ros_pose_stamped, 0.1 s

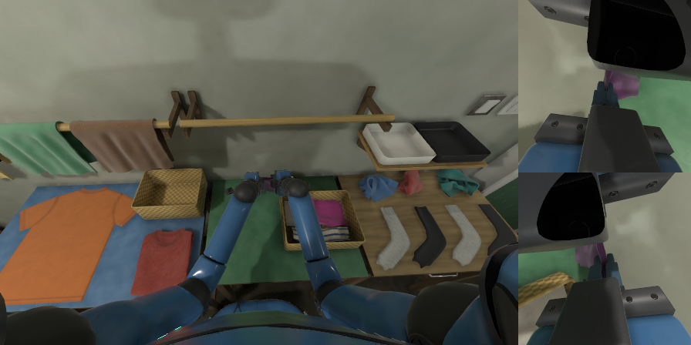R 625 -99 926, 72 22 -66, 67 1 74, 11. L 623 -19 925, 74 -19 -65, -66 -2 -75, 4. Base. Head -3 52. Camera 106 -4 1626, 62 -3 -78, -5 -100 0
right_pose: {position: {x: 0.6250, y: -0.0988, z: 0.9260}, orientation: {x: 0.606, y: 0.679, z: 0.356, w: 0.213}}
right_gripper: {position: 0.0107}
left_pose: {position: {x: 0.6230, y: -0.0194, z: 0.9250}, orientation: {x: -0.620, y: 0.664, z: -0.353, w: 0.225}}
left_gripper: {position: 0.0038}
base: {forward: 0.0000, left: 0.0000, turn_left: 0.000}
head: {pan: -0.053, tilt: 0.900}

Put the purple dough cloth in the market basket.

right_pose: {position: {x: 0.6317, y: -0.1188, z: 0.9259}, orientation: {x: 0.606, y: 0.674, z: 0.360, w: 0.221}}
right_gripper: {position: 0.0081}
left_pose: {position: {x: 0.6301, y: -0.0389, z: 0.9253}, orientation: {x: -0.613, y: 0.665, z: -0.360, w: 0.229}}
left_gripper: {position: 0.0052}
base: {forward: 0.0001, left: 0.0000, turn_left: 0.000}
